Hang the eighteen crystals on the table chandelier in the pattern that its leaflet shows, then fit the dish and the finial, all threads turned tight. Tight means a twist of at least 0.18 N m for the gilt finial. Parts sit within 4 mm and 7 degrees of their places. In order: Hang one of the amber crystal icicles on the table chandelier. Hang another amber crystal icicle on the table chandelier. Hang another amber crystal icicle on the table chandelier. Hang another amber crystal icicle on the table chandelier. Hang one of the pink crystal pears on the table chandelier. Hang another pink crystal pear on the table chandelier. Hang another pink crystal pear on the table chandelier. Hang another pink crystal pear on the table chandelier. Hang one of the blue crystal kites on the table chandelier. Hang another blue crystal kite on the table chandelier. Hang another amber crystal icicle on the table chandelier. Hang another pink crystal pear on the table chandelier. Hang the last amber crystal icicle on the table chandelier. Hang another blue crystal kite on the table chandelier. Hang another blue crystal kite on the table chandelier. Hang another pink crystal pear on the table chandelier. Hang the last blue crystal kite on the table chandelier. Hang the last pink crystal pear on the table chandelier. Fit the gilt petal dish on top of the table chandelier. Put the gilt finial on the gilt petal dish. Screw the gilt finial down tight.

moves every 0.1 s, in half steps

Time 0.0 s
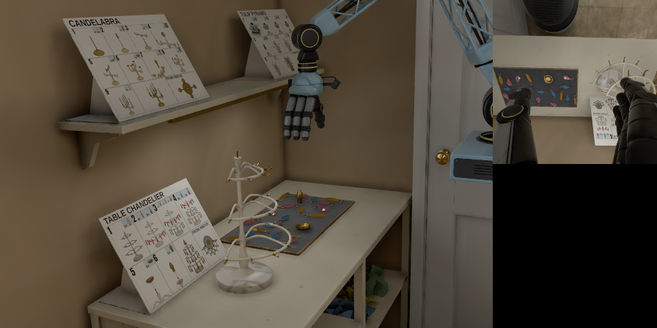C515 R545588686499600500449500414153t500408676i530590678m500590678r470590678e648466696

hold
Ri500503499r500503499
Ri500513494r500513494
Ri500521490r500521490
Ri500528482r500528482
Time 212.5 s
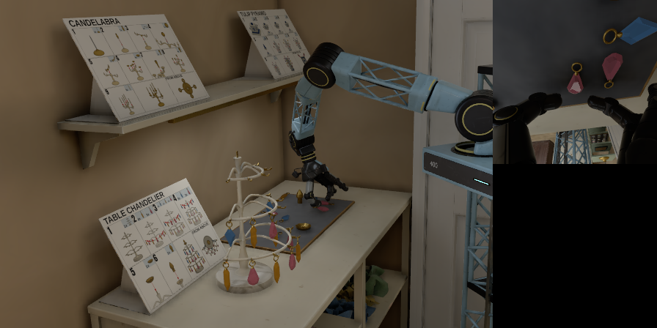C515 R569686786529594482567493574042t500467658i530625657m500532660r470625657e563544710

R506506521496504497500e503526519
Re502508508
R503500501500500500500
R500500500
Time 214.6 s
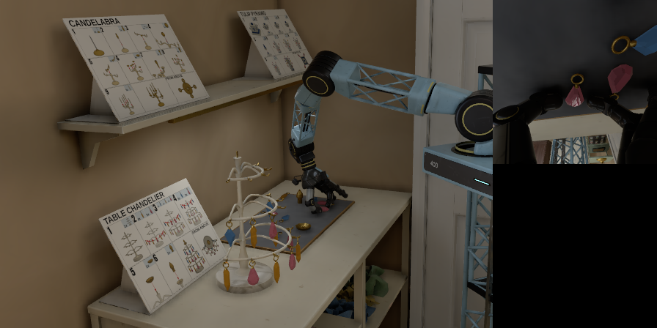C515 R569693786529594483564494577037t500469657i530625657m500529660r470625657e562550713

Rm500495500
Rt500503501m500495500
Rm500495500
Rt500502501m500495500
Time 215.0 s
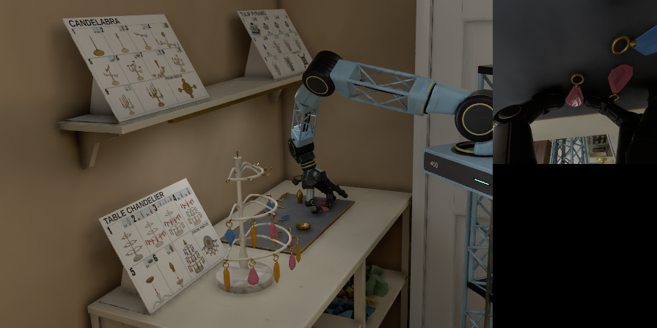C515 R569693786529594483564494577029t500471657i530625657m500523660r470625657e562550713

Rt500503501m500495500
Rt500503501m500495500
Rt500504501m500499500
Rt500501500i500499501m500497498r500499501
Rt500502499i500497503m500495497r500496504
Ri500495504r500494505
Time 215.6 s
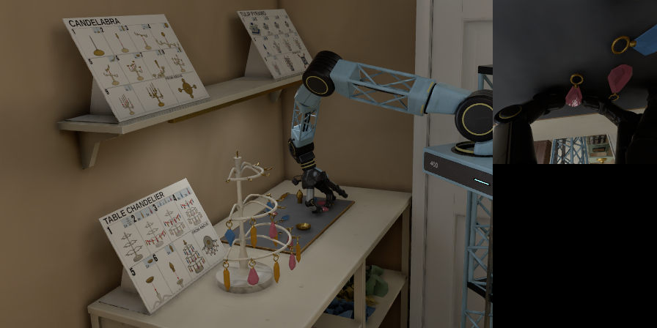C515 R569693786529594483564494576025t500473657i530624657m500521660r470624658e562550713

Rt500503499i500494505m500494498r500494505
Rt500503500i500493505r500496503
Ri500495504
Ri500495504r500502499
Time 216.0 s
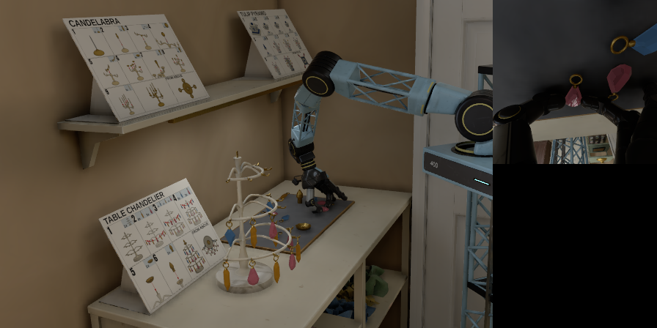C515 R569693786530594483564493576024t500472657i530619661m500520660r470614666e562550712

hold
Ri500495504
Ri500494504
R502498499i500494505r500499500
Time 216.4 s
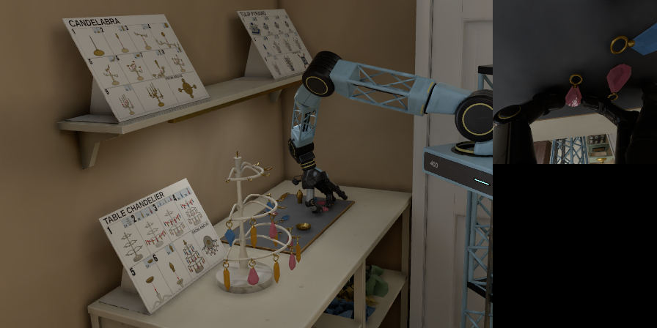C515 R569693786530594484564493576024t500472657i530618662m500520660r470616664e562550712

R501490497
R502472495i500495504r500497502
R500456491499502503500i500494504r500493504
R493450472504500507500t500505498i500494504m500495498r500492505
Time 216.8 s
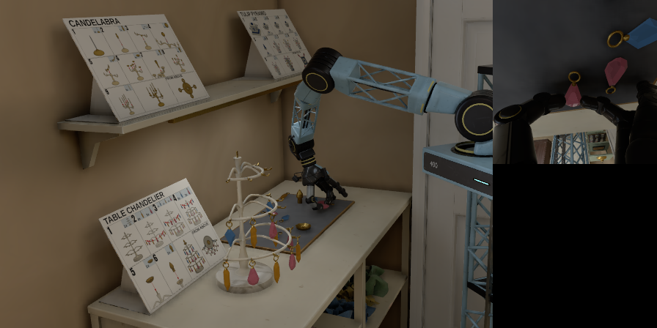C515 R569688785529594483565493576023t500473658i530612667m500519660r470613666e562546711

R487456444508498512500t500504499i500493504m500496499r500492505
R479460414513492516500i500493504m500495499r500494504
R476460396514488518500r500495503
R477462384514484518500i500496502r500496502
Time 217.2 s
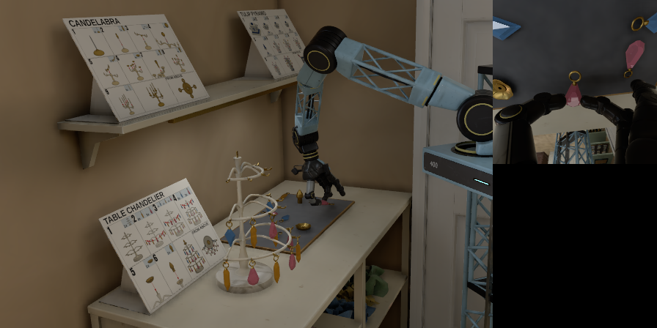C515 R565680770520598492561494579023t500474658i530604671m500519661r470605671e563528697

R477464379514482518500t500504498i500496502m500494497r500495502
R478466377511482517500i500494503m500493496r500495503
R478466377508482516500t500505497i500494503m500492496r500495503e543408438
R480466376508482516500t500506497i500495503m500491496r500495503e550412448
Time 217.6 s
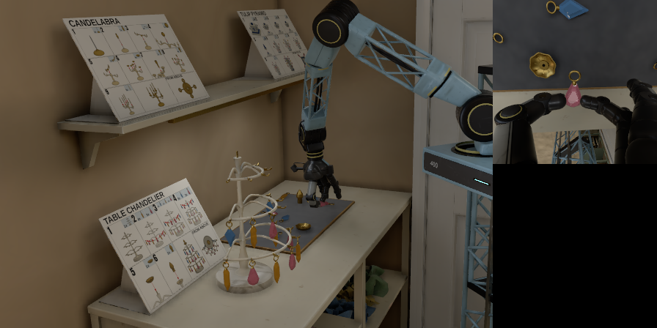C515 R560673745507600502552494585022t500474658i530599674m500519661r470599674e569507682

R481466375505482515500t500507497i500496502m500490495
R483466374505484515500r500497501
R482466377505484515500
R484464376505484513500
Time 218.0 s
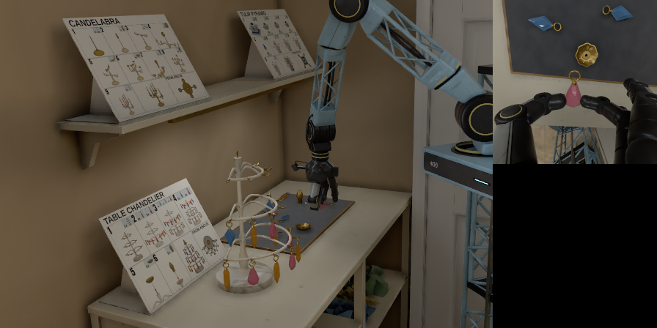C515 R556666720495600508541495591022t500474658i530595676m500519661r470595676e581491673

R484464376503484514500
R483464374503486514500t500506497i500499500m500492496
R485464378502486513500t500505497
R484462376500488513500t500504498m500494497
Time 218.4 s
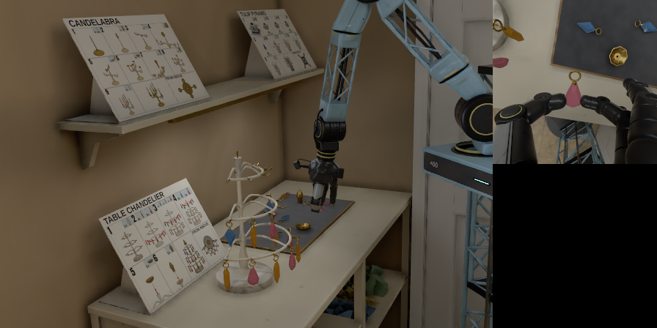C515 R552659694485598510532495595022t500474658i530594676m500519661r470595676e592481666

R483462374500488513500t500503498i500502499m500496498r500501500
R483462378500490513500i500504498m500495498r500504498
R481462378499490512500i500505498
R475462380501492511500r500504498
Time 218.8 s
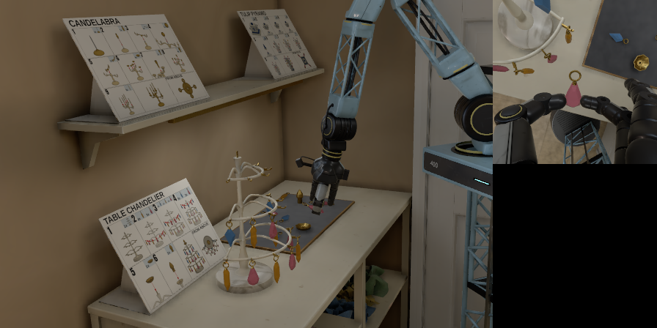C515 R549651669475596510525497597022t500474658i530597675m500519661r470597675e600474660

R473462381501494511500i500504498r500504498
R468464384500496513500i500503499e526484437
R464466393500498513500t500504498i500501500m500494497r500501500e521490449
R465472417501500511500t500503498m500496498e515494459
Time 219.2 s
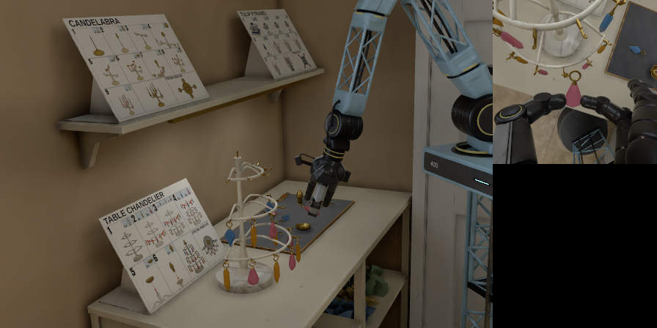C515 R542644645467594510523498597022t500474658i530601673m500519661r470601673e605471645

R470480437500500509500t500504498m500495498e509498469
R477488460t500503498e503502483
R486494480499500503500i500501499r500501499
R494496492
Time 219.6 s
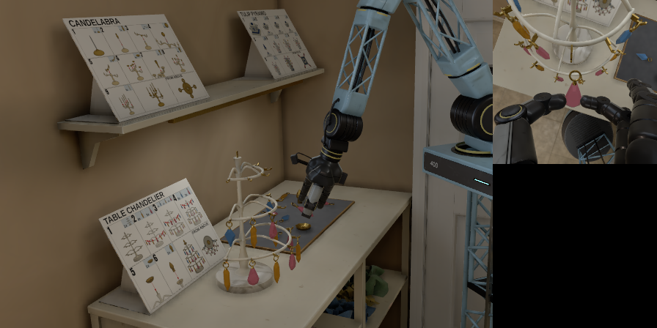C515 R537641636463592510523498597022t500474658i530600674m500519661r470600674e606470640

R498498496501500502500i500502499
hold
hold
hold
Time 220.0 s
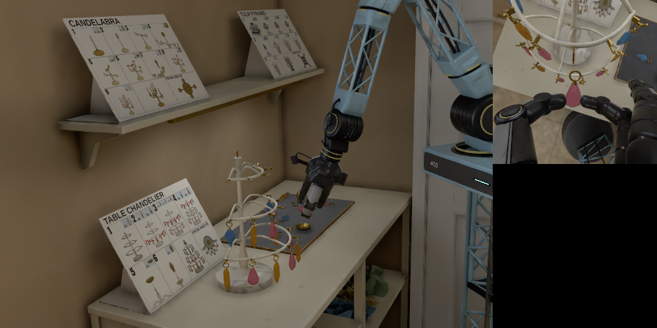C515 R537641635462592511523498597022t500474658i530602673m500519661r470601673e606470640

hold
R489500501501500502500
R479500502505500504500
R477504503505500506500
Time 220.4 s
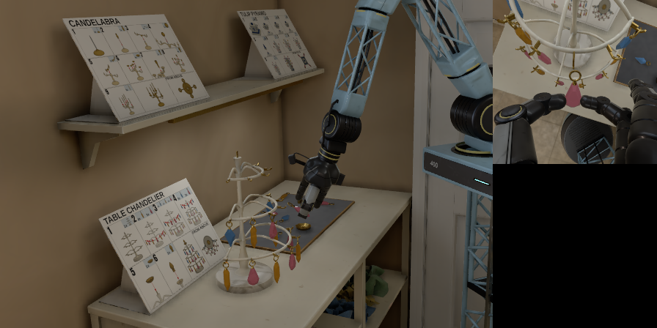C515 R534641636461591512523497597022t500474658i530602673m500519661r470602673e605471640

R483506502506500508500
R486508503505500511500
R487510502505500513500
R489514501503500514500
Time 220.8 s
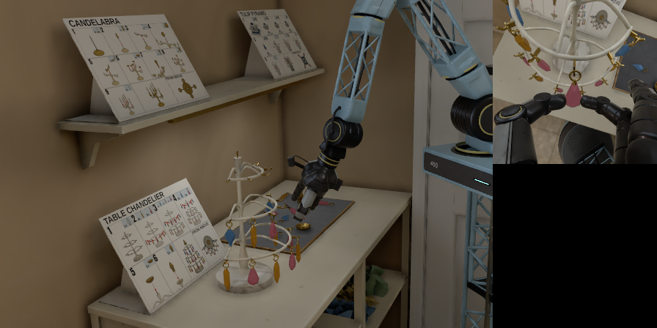C515 R531643636454588516524495597022t500474658i530602673m500519661r470602673e601474641

R493516499503500514500
R493514499500502513500
R493512499499502512500
R494508501
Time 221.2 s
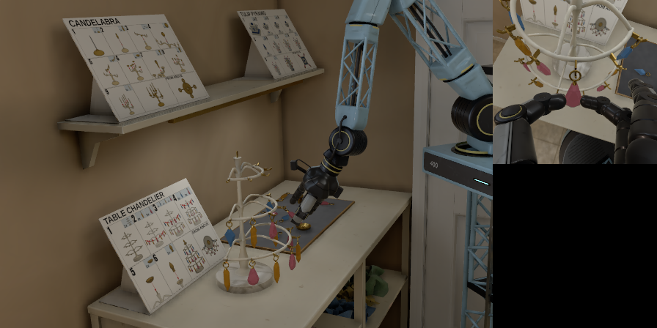C515 R529646636447583517525496597023t500474658i530602673m500519661r470602673e595477644

R496504502500500504500r500501500
hold
hold
R500500500
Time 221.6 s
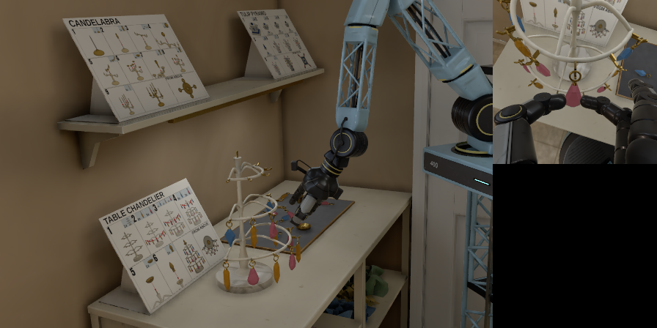C515 R529646636446583517525497597023t500474658i530602673m500519661r470603673e594478645

hold
Rt500503499m500497499
Rt500501500m500499500
Rt500499500m500501500
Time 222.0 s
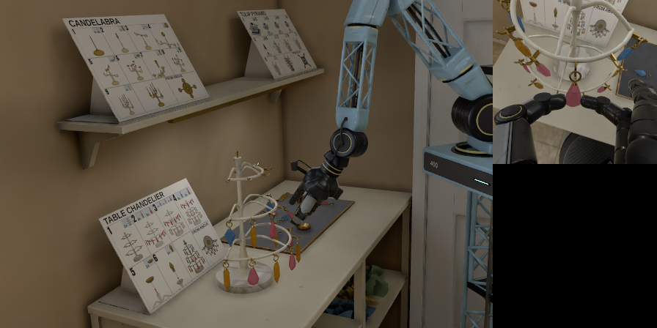C515 R529646636446583517525497597023t500474658i530602673m500519661r470603673e594478645

hold
Rt500498500m500501500
Rm500502500
Rt500496500m500504500
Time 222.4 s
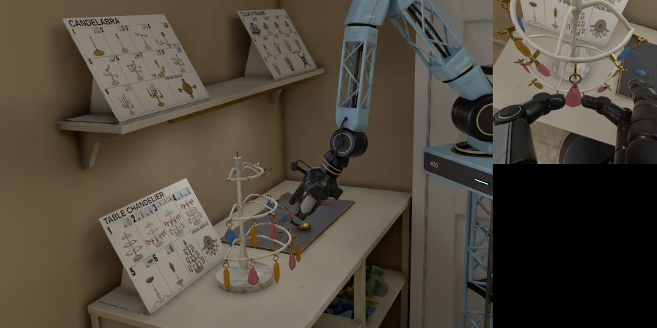C515 R529646636446583517525497597026t500472658i530602673m500521661r470603673e594478645

Rt500494500i500507496m500509500r500507496
R500500500t500492500i500514491m500510499r500514491
Rt500495500i500516489r500516489
Rt500498500i500514489r500513490
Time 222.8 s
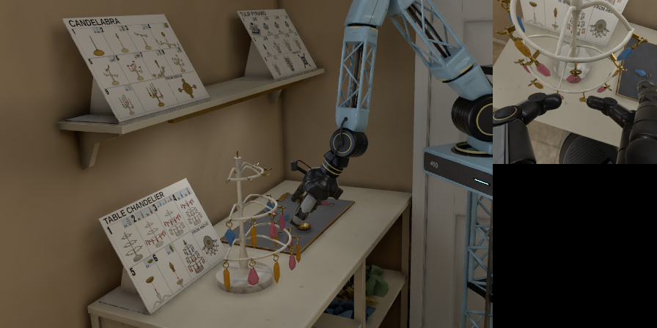C515 R529646636446583517525497597042t500466657i530616664m500530660r470616664e594478645

Ri500510492r500510492
Ri500507495
Ri500504497r500504497
hold
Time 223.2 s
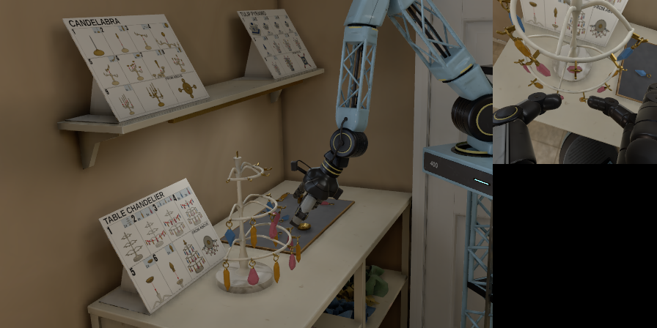C515 R529646636446583517525497597043t500466657i530624658m500531660r470624657e594478645

Rr500501499
Ri500502498
Ri500502498
hold
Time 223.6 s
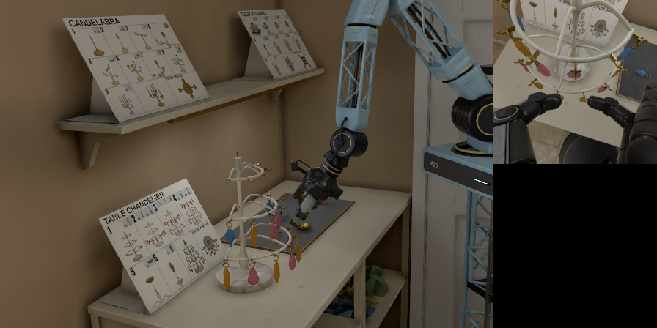C515 R529646636446583517525497597043t500466658i530623659m500531660r470623659e594478645

Rr500502498
Ri500503497
hold
hold
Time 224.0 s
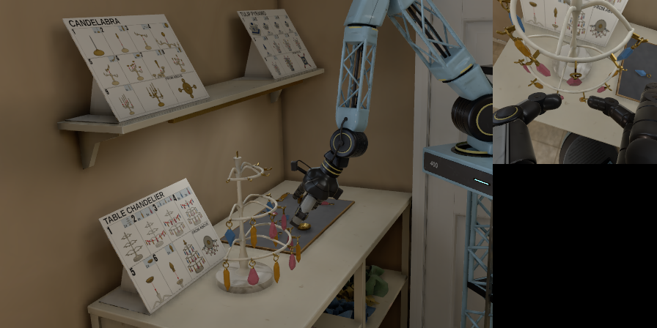C515 R529646636446583517525497597043t500466658i530623659m500531660r470623659e594478645

hold
hold
hold
Rr500503497
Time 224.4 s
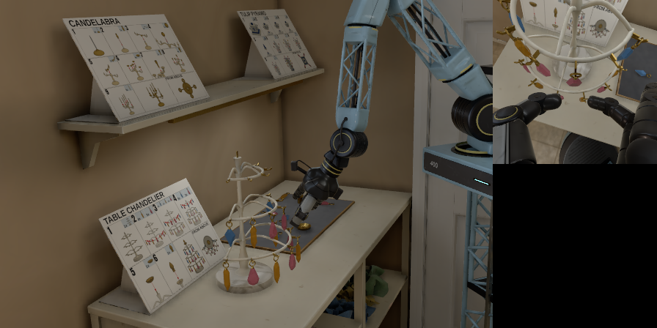C515 R529646636446583517525497597043t500466658i530623659m500531660r470623659e594478645

hold
hold
hold
hold
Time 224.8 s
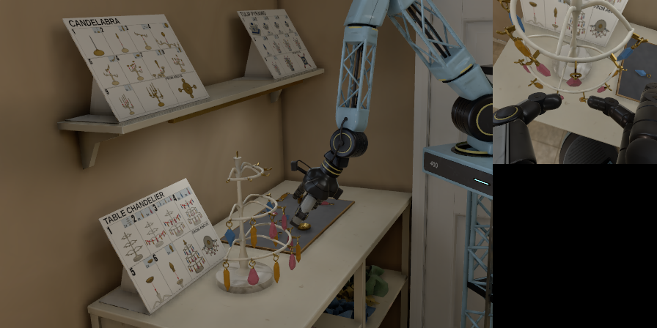C515 R529646636446583517525497597043t500466658i530623659m500531660r470622659e594478645

hold
hold
hold
hold
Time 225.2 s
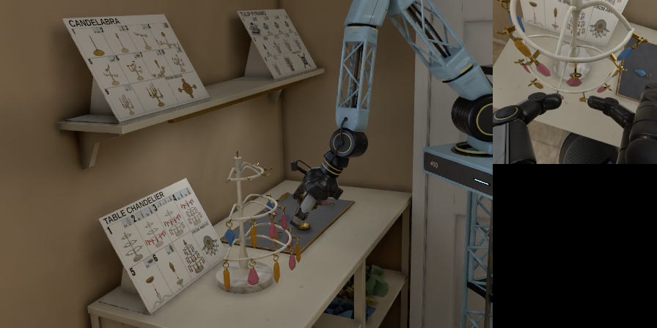C515 R529646636446583517525497597043t500466658i530623659m500531660r470622659e594478645

hold
hold
hold
hold
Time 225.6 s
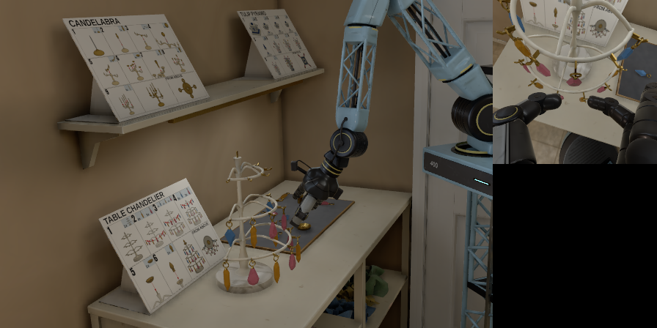C515 R529646636446583517525497597043t500466658i530623659m500531660r470622659e594478645

hold
hold
hold
hold
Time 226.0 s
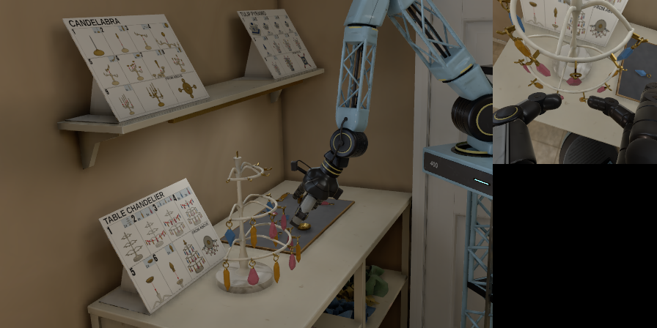C515 R529646636446583517525497597043t500466658i530623659m500531660r470622659e594478645

hold
hold
hold
hold
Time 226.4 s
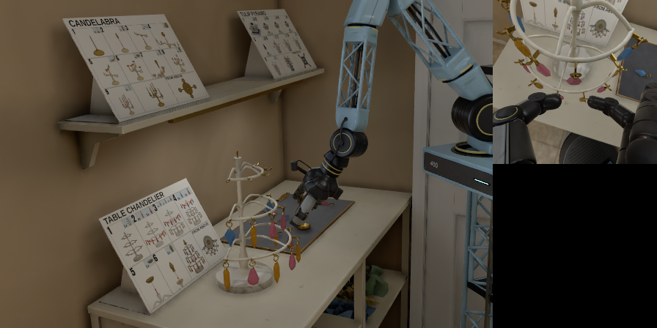C515 R529646636446583517525497597043t500466658i530623659m500531660r470622659e594478645

hold
hold
hold
hold
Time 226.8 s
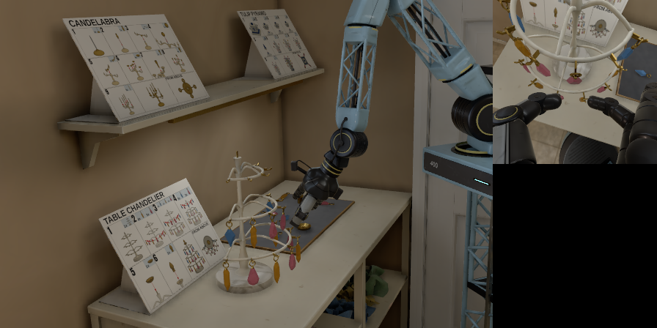C515 R529646636446583517525497597043t500466658i530623659m500531660r470622659e594478645

hold
R504494500
R511486499500502500500
R522478500500514500500
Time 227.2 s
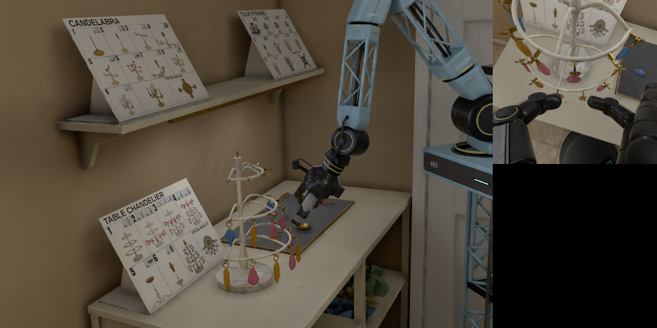C515 R530644636446583517526497596043t500466658i530623659m500531660r470622659e595477645

R533478508501528502500
R543488523502542499500
R547500544501554497500
R548510559501560497500
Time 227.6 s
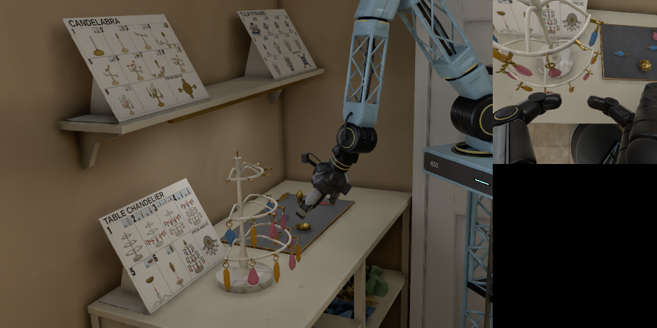C515 R539642642454583532555497584043t500466658i530622659m500531660r470622659e600474639

R548514568500562496500
R545516576499564494500
R543518581497564495500
R541520585497564495500
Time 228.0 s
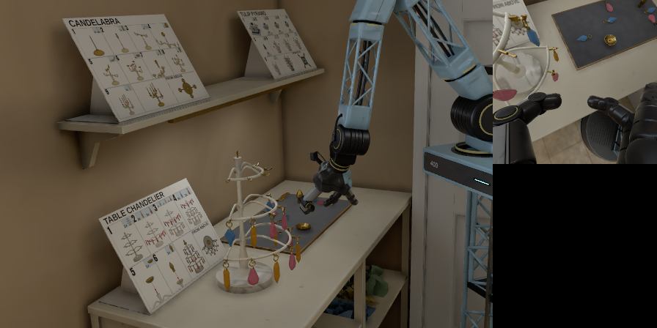C515 R549646658475585547585497552043t500466658i530622659m500531660r470622659e597476640

R540520587495562494500e475514544
R536518589495562494500e476514555
R535518595495562496500e477516561
R532518594494562496500
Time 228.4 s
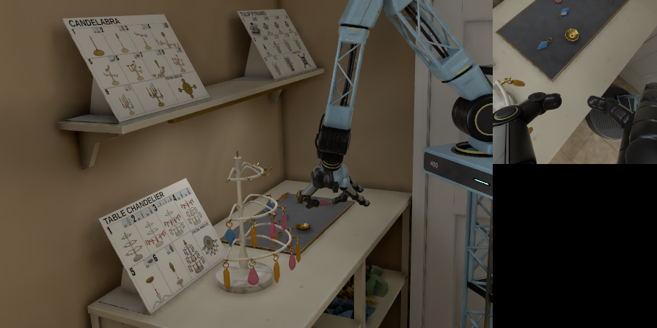C515 R557649677499587549599496511043t500466658i530622659m500531660r470622659e593479650

R531520596494560496500
R527518598493560499500
R526518599493560499500
R523516598494560501500
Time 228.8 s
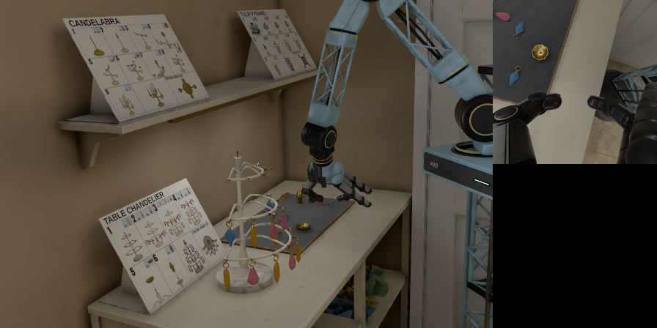C515 R563653697519589540595494468043t500466658i530622659m500531660r470622659e590482665

R522516601494560501500
R519516600494558501500
R518516601495558503500
R514516603495558503500
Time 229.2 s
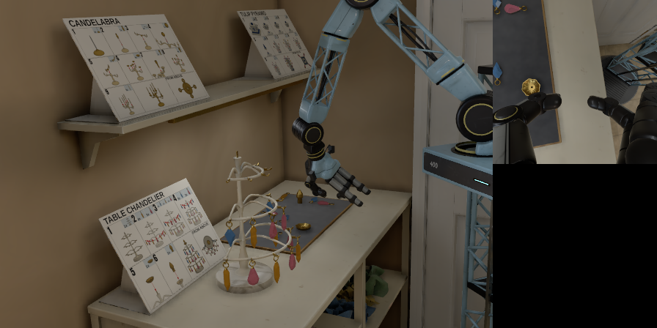C515 R567657717532591526573494432043t500466658i530622659m500531660r470622659e589487684

R514516603496558505500
R510514603496558505500
R510514603496558504500
R505514603497558504500
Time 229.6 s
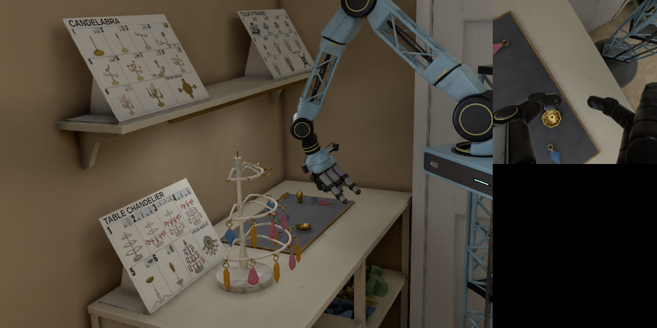C515 R570660738537593508539492408043t500466658i530622659m500531660r470622659e592493703

R503514604498558505500
R502514602498558505500
R502514605498560505500
R499514604500560504500
